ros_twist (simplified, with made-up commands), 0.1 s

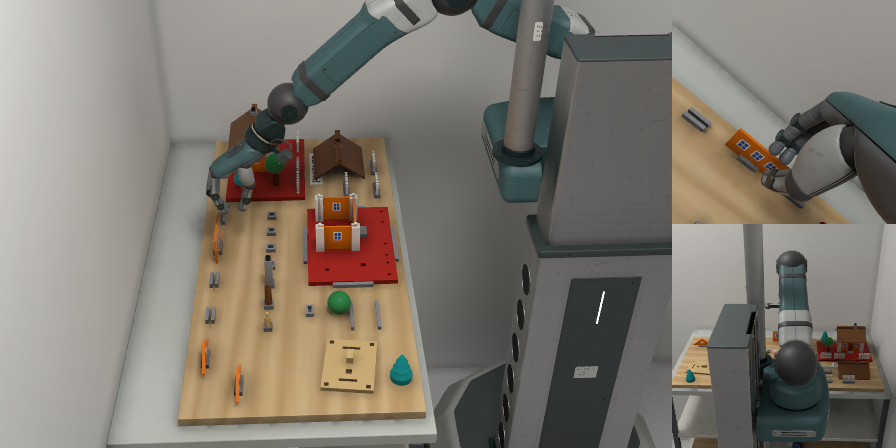R 3 697 122, -3 0 -100, -1 100 0, 16, tips 15 31 124, 23 62 125, 7 62 125. Base. Camera -1422 546 1118, 81 -3 -59, -4 -100 -1

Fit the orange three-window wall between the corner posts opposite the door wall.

twist: {linear: {x: -0.008, y: 0.099, z: -0.152}, angular: {x: 0.00, y: 0.00, z: 0.00}}
gripper: {position: 0.016}
thumb: {thumb_x: 0.000, thumb_y: 0.000, thumb_z: 0.000}
index: {index_x: 0.000, index_y: 0.000, index_z: 0.000}
middle: {middle_x: 0.000, middle_y: 0.000, middle_z: 0.000}
cmd_vel: {linear: {x: 0.000, y: 0.000}, angular: {z: 0.00}}
